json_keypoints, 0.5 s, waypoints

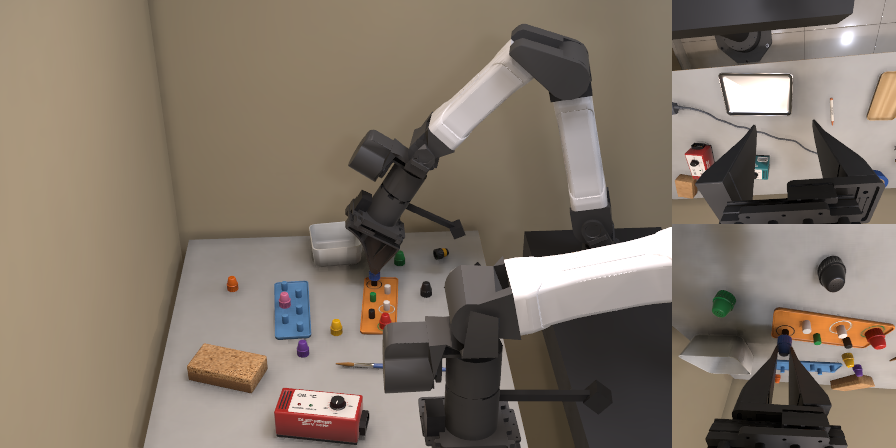R 429 -361 44, 51 0 -86, 1 100 1, 16. L 306 302 190, 1 0 -100, -2 100 0, 75. Camera 469 1142 1044, 2 -85 -52, -100 0 -4
{"right": {"points": [367.4, -360.6, 146.6, 428.8, -378.4, 43.5, 429.1, -342.9, 43.7]}, "left": {"points": [304.9, 301.2, 309.9, 304.7, 349.1, 190.0, 306.6, 254.1, 189.7]}}

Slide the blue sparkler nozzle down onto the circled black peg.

{"right": {"points": [367.0, -360.5, 132.6, 428.9, -373.5, 29.7, 429.2, -348.0, 29.9]}, "left": {"points": [304.9, 301.3, 309.9, 304.7, 349.2, 190.0, 306.6, 254.2, 189.7]}}
